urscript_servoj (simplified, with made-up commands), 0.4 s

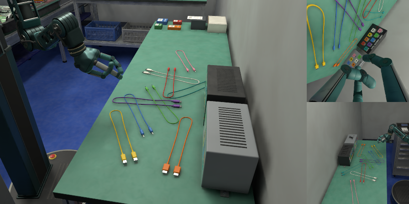R joints 41 4 115 10 -108 -38, 460 -195 1050, 82 2 -57, 57 2 82, 33, tips 0 29 104, 20 11 152, -19 11 152. Torso joints 845. Base. Camera 588 -1024 1488, 0 83 -56, 100 -1 -1
servoj([0.7088, 0.0723, 2.0152, 0.1831, -1.8824, -0.6582])
rq_move(198)
set_thumb([0.000, 0.029, 0.104])
set_index([0.020, 0.011, 0.152])
set_middle([-0.019, 0.011, 0.152])
set_torso([0.845])
set_base([0.000, 0.000, 0.0000])

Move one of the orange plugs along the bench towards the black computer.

servoj([0.7152, 0.0726, 2.0158, 0.1853, -1.8840, -0.6633])
rq_move(199)
set_thumb([0.000, 0.029, 0.106])
set_index([0.020, 0.011, 0.153])
set_middle([-0.020, 0.011, 0.153])
set_base([0.055, -0.006, -0.2308])
